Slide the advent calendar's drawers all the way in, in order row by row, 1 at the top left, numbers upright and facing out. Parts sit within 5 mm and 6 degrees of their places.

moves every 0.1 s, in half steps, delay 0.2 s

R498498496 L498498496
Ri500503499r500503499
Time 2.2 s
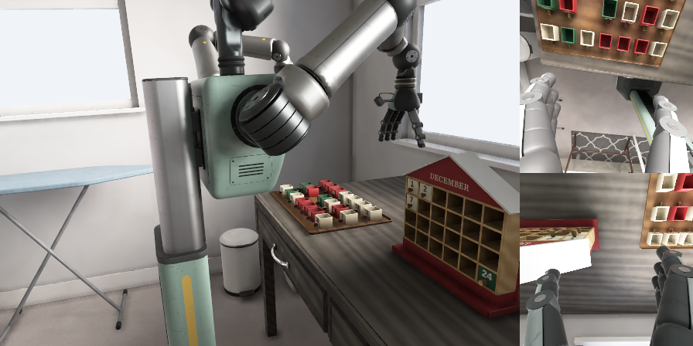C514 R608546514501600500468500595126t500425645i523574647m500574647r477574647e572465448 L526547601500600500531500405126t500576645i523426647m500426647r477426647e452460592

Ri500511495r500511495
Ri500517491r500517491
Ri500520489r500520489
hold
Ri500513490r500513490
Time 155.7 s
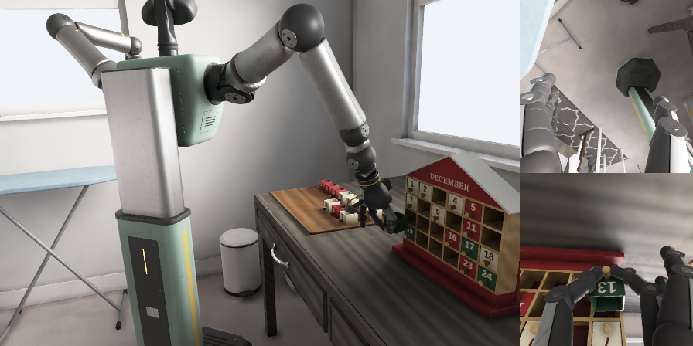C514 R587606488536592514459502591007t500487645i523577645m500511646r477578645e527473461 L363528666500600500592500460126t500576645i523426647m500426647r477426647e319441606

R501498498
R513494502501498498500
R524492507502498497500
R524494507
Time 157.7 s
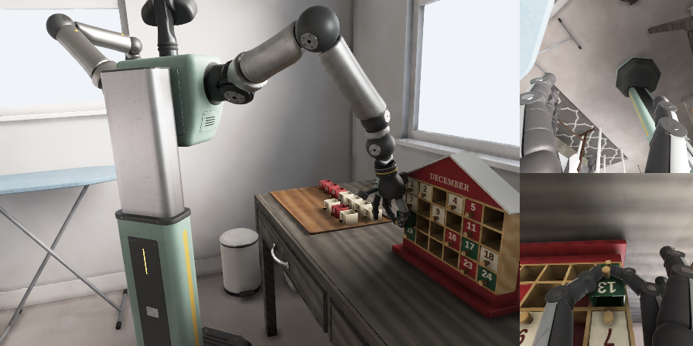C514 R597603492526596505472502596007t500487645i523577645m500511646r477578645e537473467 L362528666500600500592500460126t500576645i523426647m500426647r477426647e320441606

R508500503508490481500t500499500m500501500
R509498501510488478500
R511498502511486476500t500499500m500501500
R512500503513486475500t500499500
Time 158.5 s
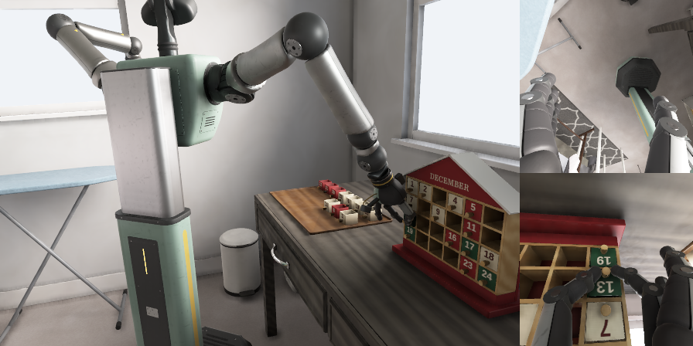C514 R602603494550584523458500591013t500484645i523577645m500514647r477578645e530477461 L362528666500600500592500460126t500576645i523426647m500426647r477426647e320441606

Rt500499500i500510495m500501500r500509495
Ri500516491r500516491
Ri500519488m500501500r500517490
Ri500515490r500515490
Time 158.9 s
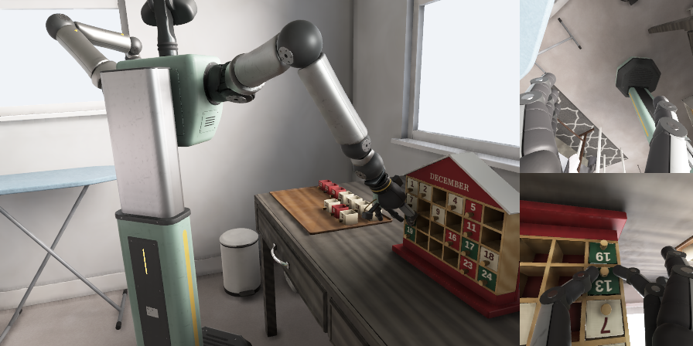C514 R603603494555578528454500589019t500480645i523584642m500517647r477584642e526482457 L362528666500600500592500460126t500576645i523426647m500426647r477426647e319441606

Ri500510493r500510493
R487498498501498498500i500507495m500501500r500508494
R463498494i500504497
R442500507499500502500i500502498r500502498
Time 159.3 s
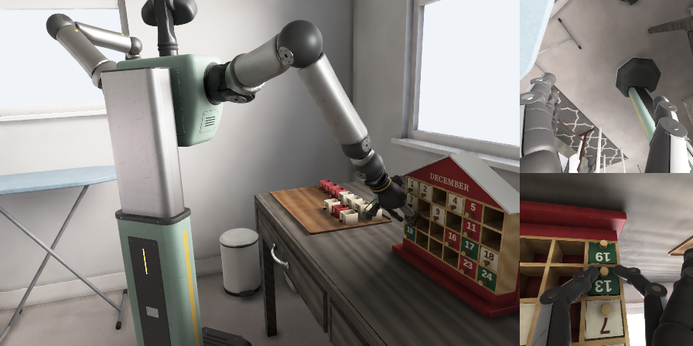C514 R602603494555578528454500589020t500480645i523599632m500518647r477599632e526482457 L363528666500600500592500460126t500576645i523426647m500426647r477426647e320441606

R435502535497504505500e509474511
R440504563497504508500e529476522
R452506584496506509500i500503497r500503498e532492520
R464504594497506508500
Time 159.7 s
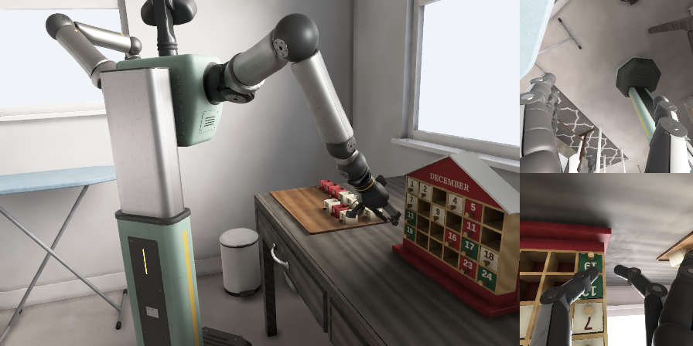C514 R589603501553580527455500590020t500480645i523600632m500518647r477600632e526477458 L362528666500600500592500460126t500576645i523426647m500426647r477426647e320441606

R469504595497504508500r500503497
R469504595497504508500r500501499
R471504596495506511500
R472504597495506511500
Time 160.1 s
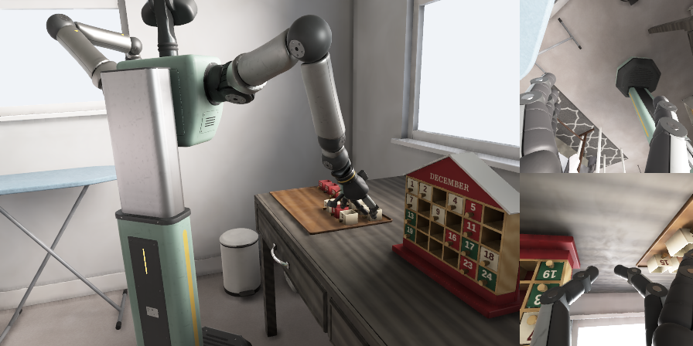C514 R581605521549584522459500591020t500480645i523600631m500518647r477603629e535480463 L362528666500600500592500460126t500576645i523426647m500426647r477426647e320441606

R471504599495506511500e566542545
R472504597495506511500
R474504598498506511500
R472504595498506511500
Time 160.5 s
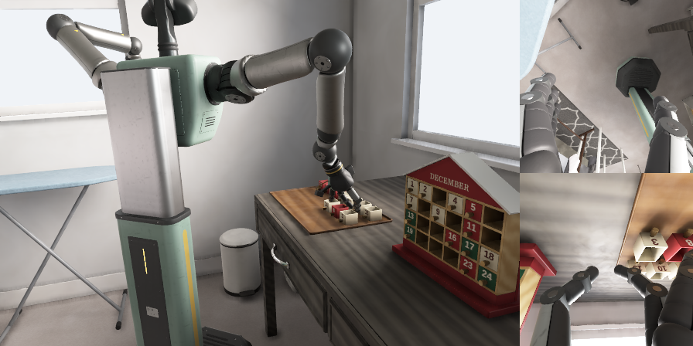C514 R575606543543589517463500593020t500480645i523600631m500518647r477603629e549488474 L362528666500600500592500460126t500576645i523426647m500426647r477426647e320441606

R472504595496508509500
R473504593495508511500
R473504596495506511500
R473502593496506509500
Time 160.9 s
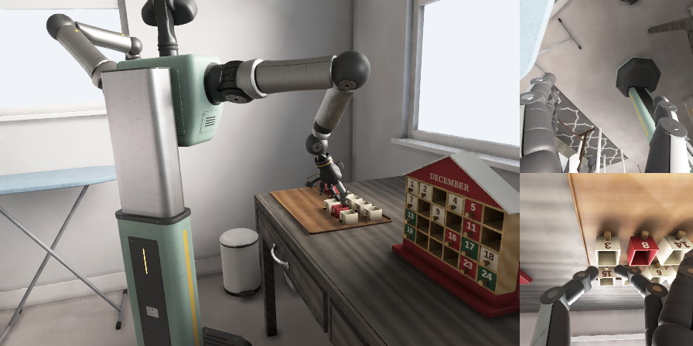C514 R569607564536592513467500595020t500480645i523600631m500518647r477603629e565500494 L363528666500600500592500460126t500576645i523426647m500426647r477426647e320441606

R470504593498508511500
R472508587498508511500e524530611
R476514581496506509500e515524605
R483522561e507520582
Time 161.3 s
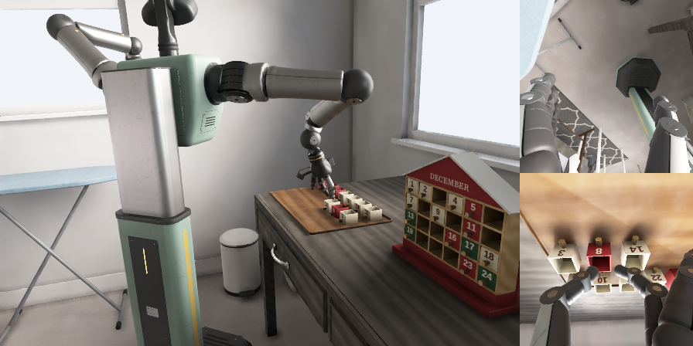C514 R563608585530595509472499596020t500480645i523600631m500518647r477603629e572509519 L363528666500600500592500460126t500576645i523426647m500426647r477426647e319441606

R489536531
R496532509502500501500
R498516499
hold
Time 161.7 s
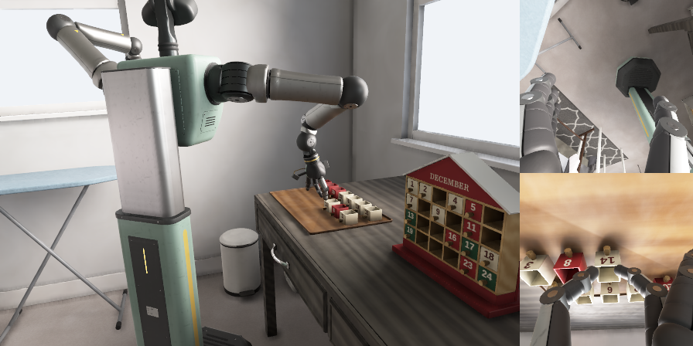C514 R560615594527596507473500596020t500480645i523601631m500518647r477603629e572513531 L362528667500600500592500460126t500576645i523426647m500426647r477426647e319441605

R499498497500500500500
hold
hold
Rt500497500m500503500
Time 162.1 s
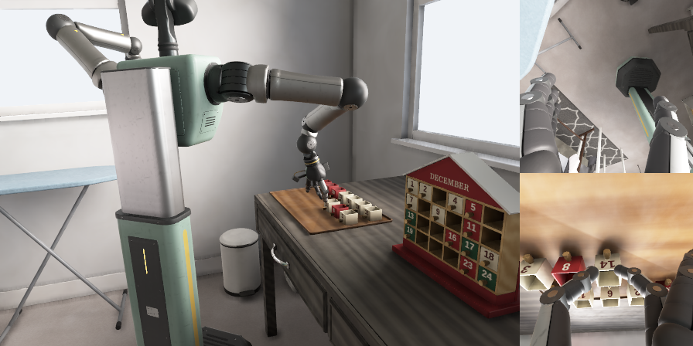C514 R560615593527596508473500596020t500480645i523601631m500518647r477603629e572513531 L362528666500600500592500460126t500576645i523426647m500426647r477426647e319441605

Rt500496500m500504500
Rt500496500
hold
hold
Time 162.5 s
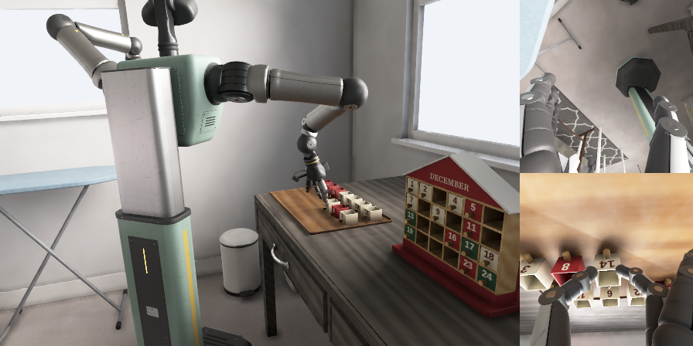C514 R560615594527596508473500596026t500477645i523601631m500521647r477603629e572513531 L362528666500600500592500460126t500576645i523426647m500426647r477426647e319441606

hold
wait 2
R503528499497502508500t500504500i500502498m500496500
R506556502493502514500t500505500m500495500
R506554502493500510500t500505500m500495500
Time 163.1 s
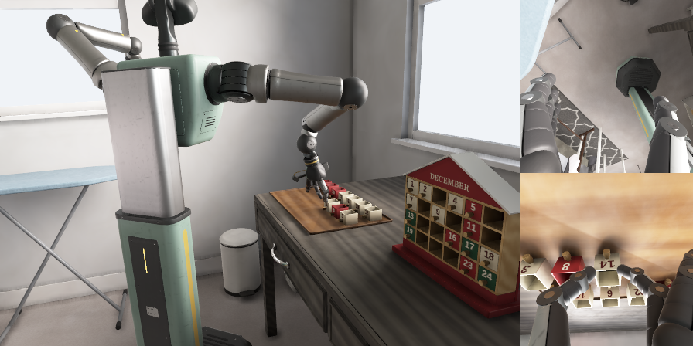C514 R560618594525597507474500597028t500476645i523600631m500522647r477603629e572513531 L362528666500600500592500460126t500576645i523426647m500426647r477426647e319441606

R503538502498500503500t500505500m500495500
R501518498t500505500m500495500
R499504497t500505500m500495500
Rt500505500m500495500
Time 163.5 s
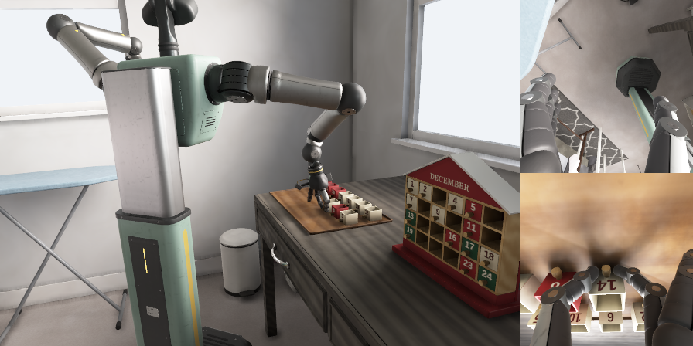C514 R562626594521598503474502597016t500482645i523600632m500516646r477603629e572517534 L363528667500600500592500460126t500576645i523426647m500426647r477426647e319441606

Rt500505500m500495500
Rt500505500m500495500
Rt500504498m500493497r500499501
Rt500512494i500499500m500480490r500495504
R501500496t500520489i500497503m500469482r500494505
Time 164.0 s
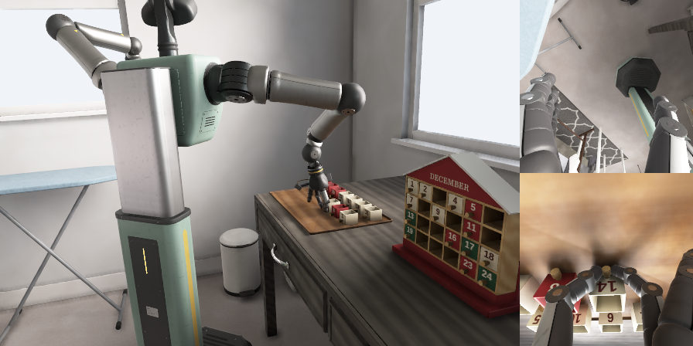C514 R561626594521598504474502597009t500486646i523600632m500513647r477603629e572517534 L362528666500600500592500460126t500576645i523426647m500426647r477426647e319441606

R499490497t500521489i500494504m500468481r500494505
R498482499t500519491i500494504m500471484r500494505
R498484499t500513494i500494504m500480490r500494505
Rt500509497i500493504m500485494r500493505
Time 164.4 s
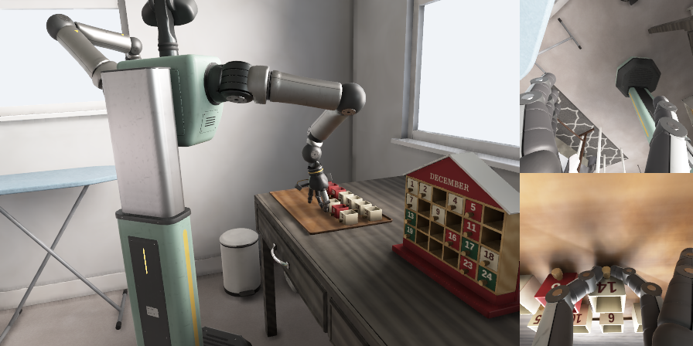C514 R562625594521598503474502597006t500488644i523594636m500511646r477597634e572516534 L363528666500600500592500460126t500576645i523426647m500426647r477426647e319441606

Ri500493504r500493504
Rt500509496i500493504r500494504
R500496500i500493504r500494504
R500478500i500493504r500493504
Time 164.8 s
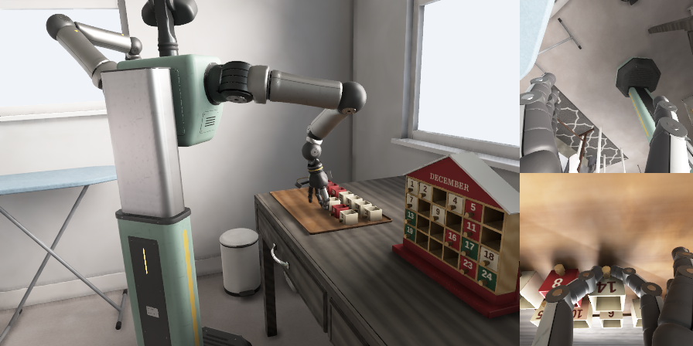C514 R561624594521598504474502597007t500487645i523587641m500511646r477589640e572516533 L362528666500600500592500460126t500576645i523426647m500426647r477426647e319441606

R499458497r500496502
R501440484
R504434469r500499500
R510446439501498498500t500511495i500499500m500483492r500498501
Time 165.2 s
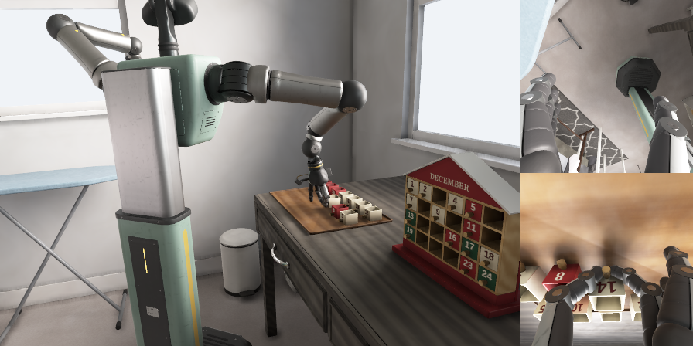C514 R562618594521598504474502597007t500487644i523580645m500511646r477583643e572513530 L362528667500600500592500460126t500576645i523426647m500426647r477426647e319441606

R514466413501496496500t500513494m500480490r500497501
R517482400501496496500t500510496i500499500m500485493r500496501
R516492399501496496500i500499500r500497501
R517496398501496496500r500498501
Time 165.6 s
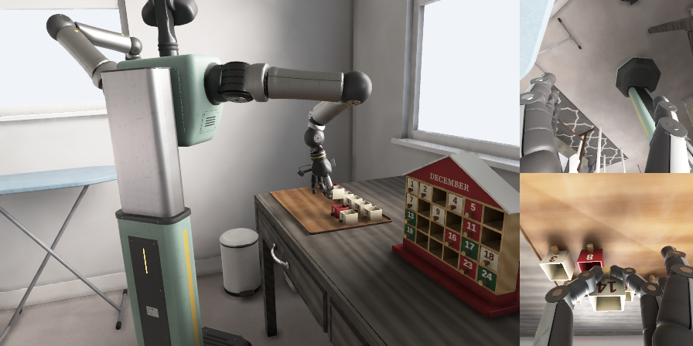C514 R564608579523597505472502596006t500487644i523578645m500511646r477580644e571506511 L362528666500600500592500460126t500576645i523426647m500426647r477426647e319441605

R516496399501496496500
R516496399501496496500e448462399
R515496396501494496500
R514496398502494497500
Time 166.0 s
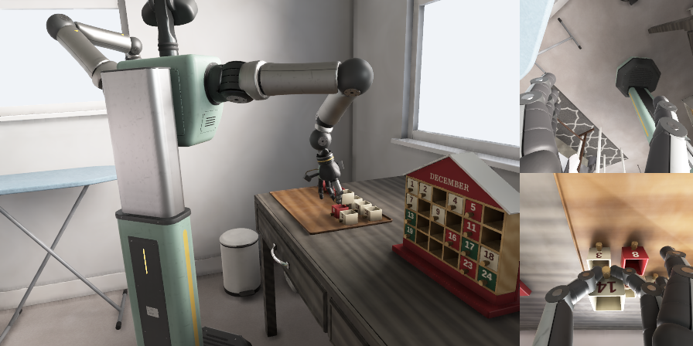C514 R568608558525597506470502595007t500487644i523577645m500511646r477578645e562497489 L363528666500600500592500460126t500576645i523426647m500426647r477426647e319441606

R515496396502496497500
R517496398502496494500e423458425
R516496399502496494500e421464434
R517496398502496497500e422464444
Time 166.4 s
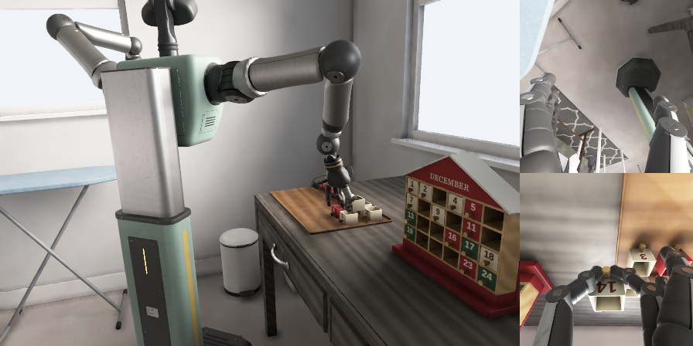C514 R572607536528596508467502594007t500487644i523577645m500511646r477578645e546488471 L362528666500600500592500460126t500576645i523426647m500426647r477426647e319441606

R517494400502494497500e427468455
R518494399501494496500e433472464
R519496401501496496500e442476472
R521498403501496496500e462470488
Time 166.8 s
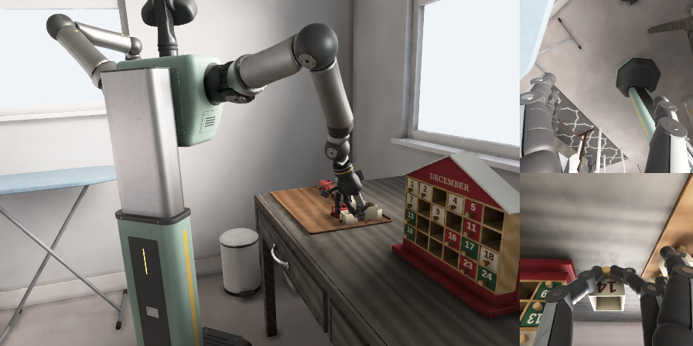C514 R576606514531595510463502593007t500487644i523577645m500511646r477578645e530480460 L362528666500600500592500460126t500576645i523426647m500426647r477426647e320441606

R522496401502496497500e480462501
R523496402502496497500e498460511
R525496403502496494500e497474508
R528496417e493492500
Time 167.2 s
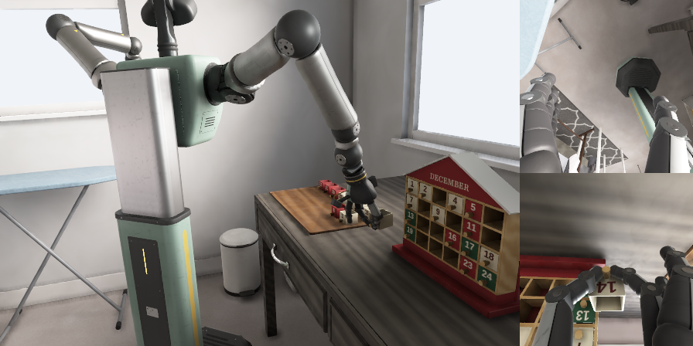C514 R581606492533594512460502592007t500487644i523577645m500511646r477578645e525473459 L362528666500600500592500460126t500576645i523426647m500426647r477426647e319441606

R529496433501498496500
R532498461
R533498484
R520500499
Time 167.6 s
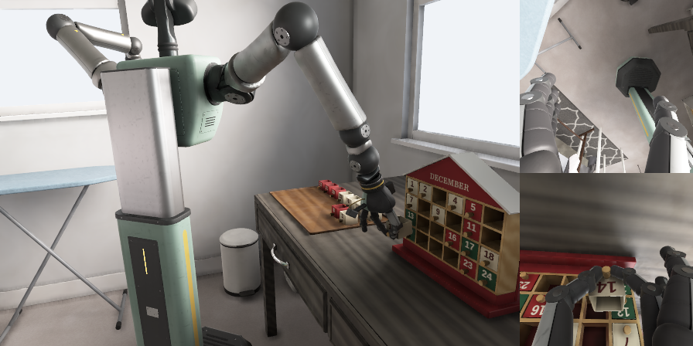C514 R588605476536592514458502591007t500487644i523577645m500511646r477578645e524473459 L362528666500600500592500460126t500576645i523426647m500426647r477426647e320441606

R508498503
hold
hold
hold
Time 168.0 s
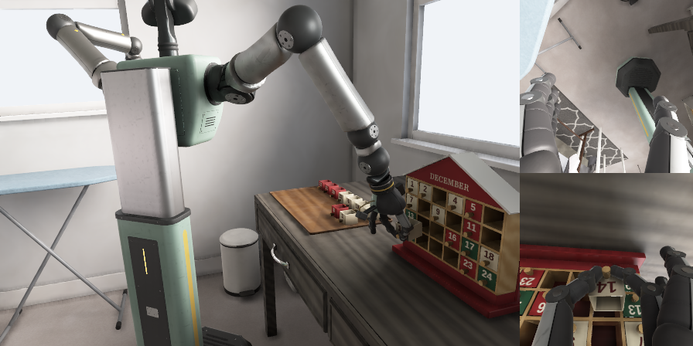C514 R592605475536592514458502591007t500487644i523577645m500511646r477578645e526474460 L363528666500600500592500460126t500576645i523426647m500426647r477426647e320441606

R498500499
R504498501
R512494503499500497500
R517494504501498496500
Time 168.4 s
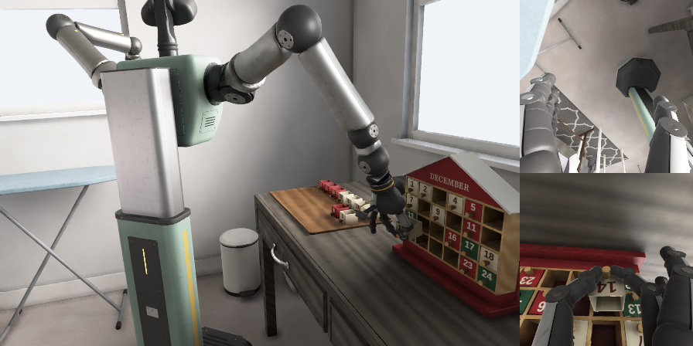C514 R592605475536592514459503591007t500487644i523577645m500511646r477578645e526474460 L362528666500600500592500460126t500576645i523426647m500426647r477426647e320441606

R517496504
R513502502
R509508494
R506506492500502500500
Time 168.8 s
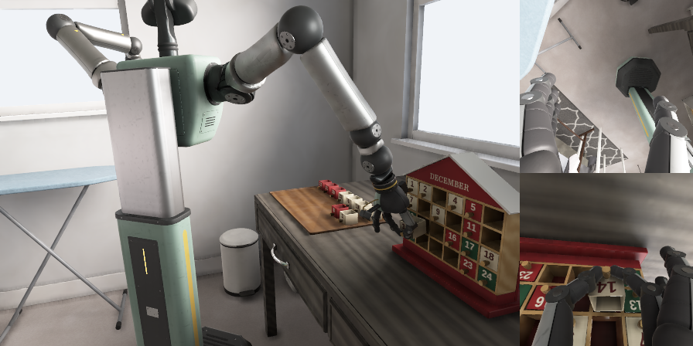C514 R595604476538592514458503591007t500487644i523577645m500511646r477578645e527475460 L362528666500600500592500460126t500576645i523426647m500426647r477426647e320441606

R507500497499502502500
R507494507497506505500
R510490514495514511500
R512486518494516515500
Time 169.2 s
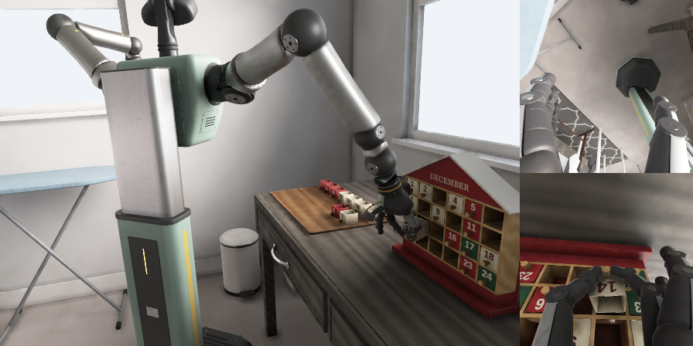C514 R597606475537592513459503591007t500487644i523577645m500511646r477578645e529475461 L362528666500600500592500460126t500576645i523426647m500426647r477426647e320441606

R515486517493518517500
R511488512495514514500
R505494506
hold
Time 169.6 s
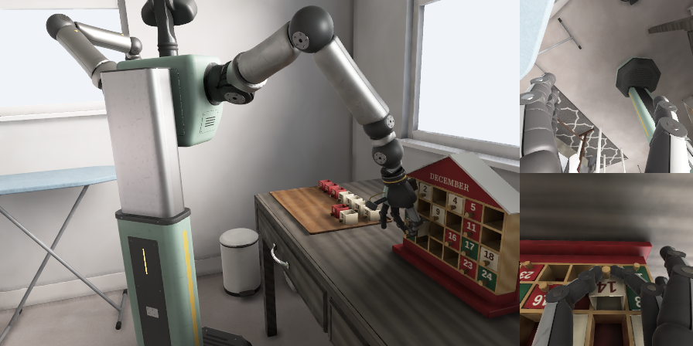C514 R600603479527596505470503595007t500487644i523577645m500511646r477578645e535473466 L363528666500600500592500460126t500576645i523426647m500426647r477426647e320441606

hold
hold
R503498502504496491500t500505498m500492497
R509498504510490482500t500500499m500499500
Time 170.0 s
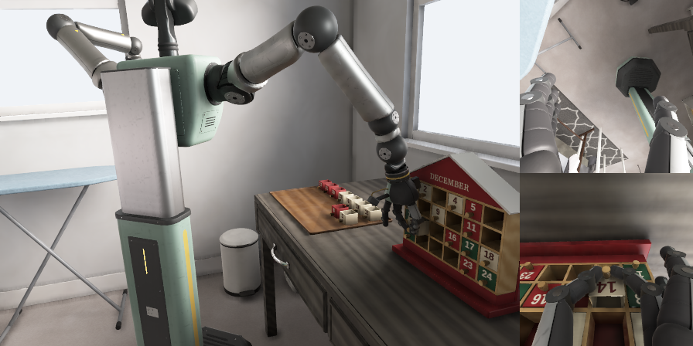C514 R600603479526596505471503596007t500487644i523577645m500511646r477578645e536473466 L363528666500600500592500460126t500576645i523426647m500426647r477426647e320441606

R511498502513488477500t500499500m500501500
R512498503513488475500
R512498503513486475500t500499500m500501499
R512500503514486473500t500499500
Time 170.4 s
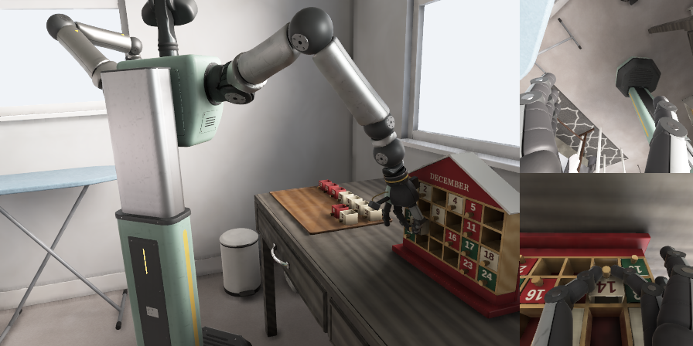C514 R602603480536593512466501594009t500486645i523577645m500513647r477578645e532475463 L363528666500600500592500460126t500576645i523426647m500426647r477426647e320441606

R511500502514486473500t500496500m500504500
R506500502511488476500t500496500
hold
R500500500501498496500i500510495r500509495
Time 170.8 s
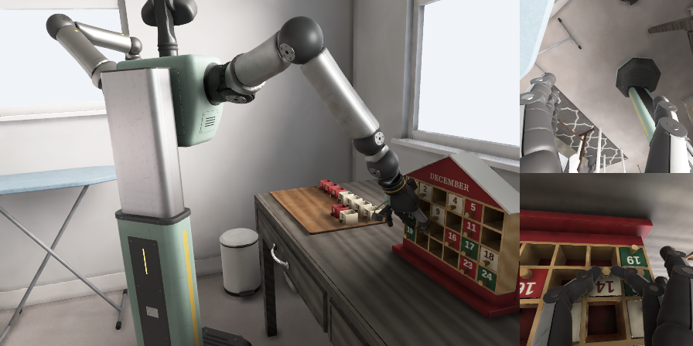C514 R605603481551582525457500590012t500484645i523577645m500514646r477578645e526481457 L362528666500600500592500460126t500576645i523426647m500426647r477426647e320441606

Ri500514493r500514492
Ri500514492m500501500r500514492
Ri500513492r500513492
Ri500510493r500509494
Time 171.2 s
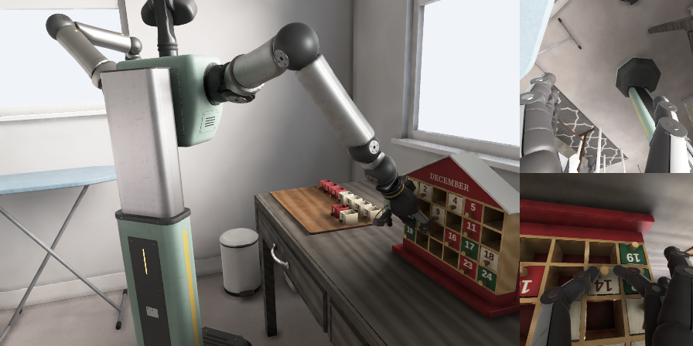C514 R606603481555578529454500589018t500481645i523584642m500517646r477584642e524483456 L362528666500600500592500460126t500576645i523426647m500426647r477426647e320441606

R485498497t500496500i500509493m500504500r500509494e486502493
R458498493t500495500i500506495m500505500r500506495
R440500510501502503500r500504496
R435500542498504506500i500503498r500502498e507464512
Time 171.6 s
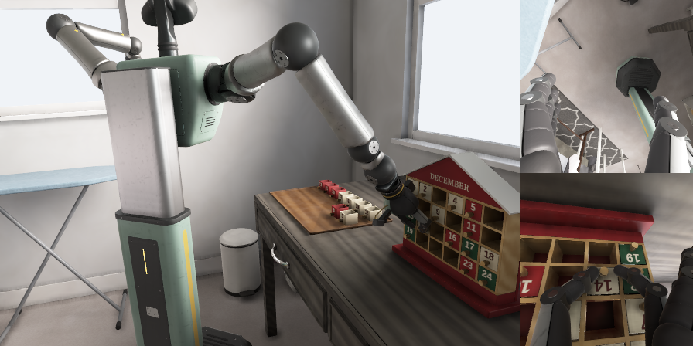C514 R605603481555578528454500589020t500480645i523598633m500518646r477598633e522483455 L363528666500600500592500460126t500576645i523426647m500426647r477426647e320441606

R442502574496506509500r500503498e530462523
R456506593494506513500r500502498e535478524
R467506601494506513500r500504496e537492520
R468506604494506513500i500501499e541502521
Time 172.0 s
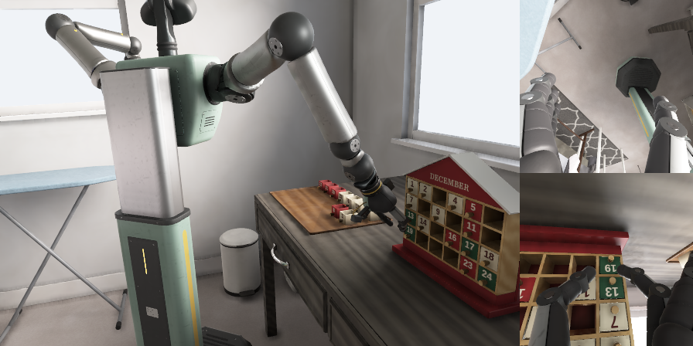C514 R592603489553581526457500590028t500476645i523603629m500522647r477599633e522477457 L362528666500600500592500460126t500576645i523426647m500426647r477426647e319441606

R466504603495506511500
R466504600495506511500r500501499
R467504601494508513500
R470506603494508513500
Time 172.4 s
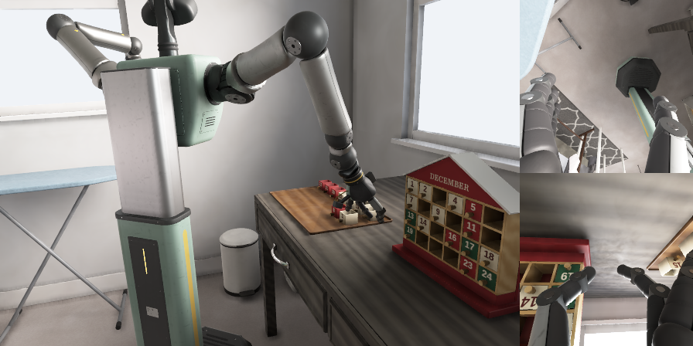C514 R583605514545587519461500592029t500476645i523601630m500523647r477602629e534478463 L363528666500600500592500460126t500576645i523426647m500426647r477426647e320441606

R471504606495508514500
R470504603495508514500
R470504601495508514500
R468504599495508514500
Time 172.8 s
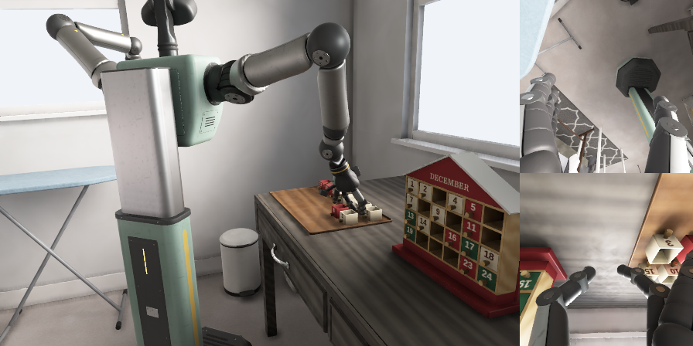C514 R576606536537592513467501594029t500476645i523601630m500523647r477602629e550486475 L363528666500600500592500460126t500576645i523426647m500426647r477426647e320441606

R470504601495508514500
R470504601495508514500
R471508596494508513500
R472514587495506511500
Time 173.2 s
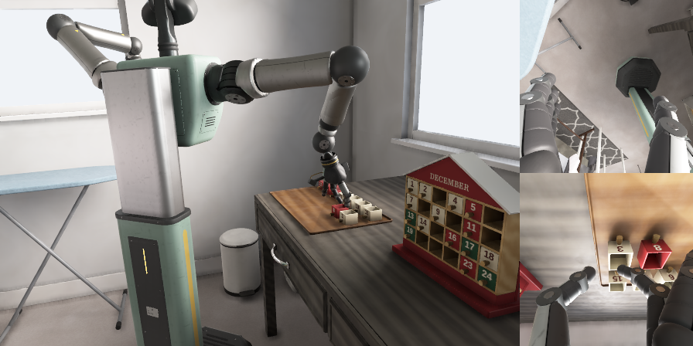C514 R570607559528596508471500596029t500476645i523601630m500523647r477602629e565499495 L363528666500600500592500460126t500576645i523426647m500426647r477426647e320441606

R478524565496506509500
R486536534
R495532511
R498516499
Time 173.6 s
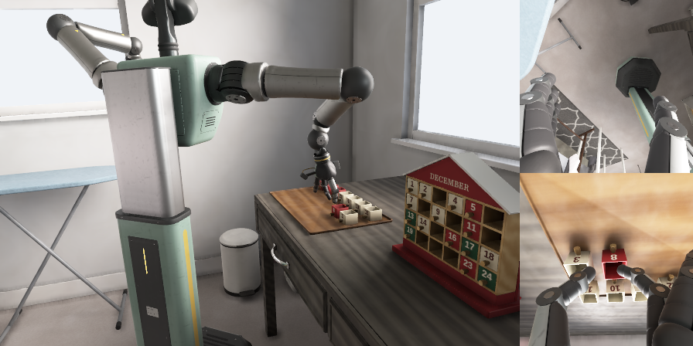C514 R565612576521598503476502597029t500476645i523601630m500523647r477602629e571508513 L363528667500600500592500460126t500576645i523426647m500426647r477426647e319441606

hold
hold
hold
R503528502502496501500t500503500m500497500
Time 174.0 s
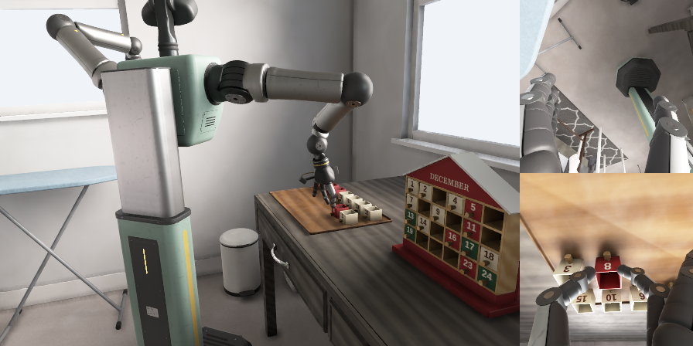C514 R564615576521598503476502597029t500476645i523601630m500523647r477602629e571509513 L362528666500600500592500460126t500576645i523426647m500426647r477426647e319441606

R508556503t500505500m500495500
R507556500500498500500e503516521
R504538501t500505500m500495500e502510518
R502518501t500505500m500495500
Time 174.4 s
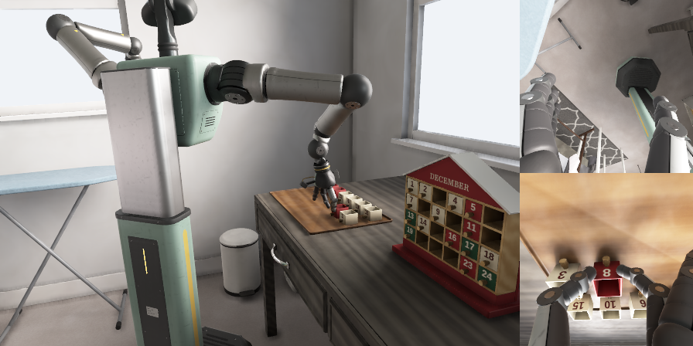C514 R565623577520598504474502597023t500479645i523601630m500520647r477602629e571512516 L362528666500600500592500460126t500576645i523426647m500426647r477426647e319441606

Rt500505500m500495500
R498500496t500505500m500496500
Rt500505500m500495500
Rt500505500m500495500
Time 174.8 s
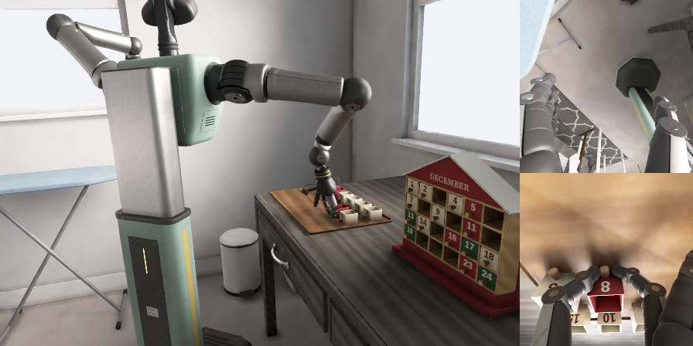C514 R566626577521598504474502597013t500484645i523601630m500515646r477602629e571512517 L362528666500600500592500460126t500576645i523426647m500426647r477426647e319441606

Rt500501500m500499500
Rt500508497i500499500m500488495r500498502
R501500498t500516492i500497503m500476487r500495504
R500490500t500522488i500494505m500467480r500494505
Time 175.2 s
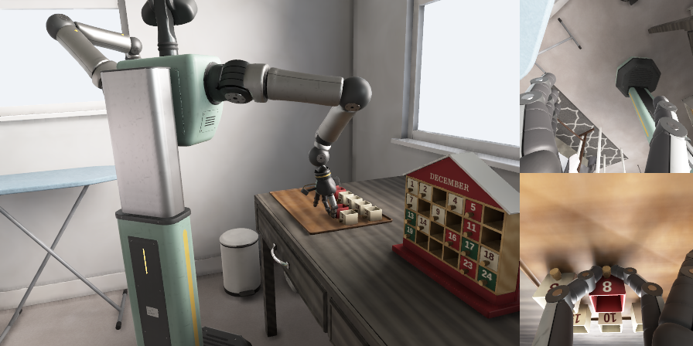C514 R566626577521598504474502597009t500486645i523601630m500513647r477602629e571512517 L362528666500600500592500460126t500576645i523426647m500426647r477426647e319441606

R500482500i500494505m500469482r500494505
R498484499t500516493i500493505m500476488r500494505
Rt500510496i500493505m500485493r500493505
Rt500509497m500486494r500493505
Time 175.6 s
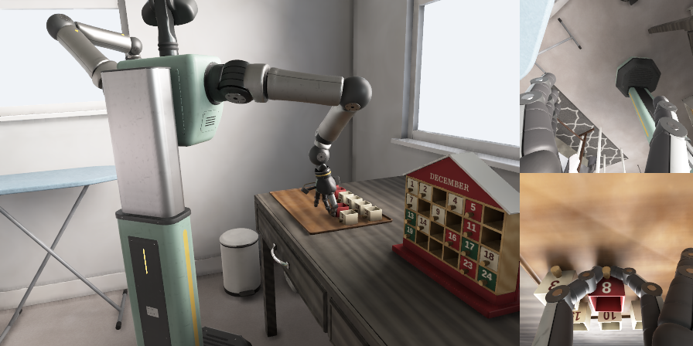C514 R566624577520598504474502597005t500488644i523595636m500511646r477597634e571512516 L363528666500600500592500460126t500576645i523426647m500426647r477426647e319441606

Ri500495503r500493504
R499496497r500493504
R499478497t500510496r500493504
R499454497i500497502r500493504
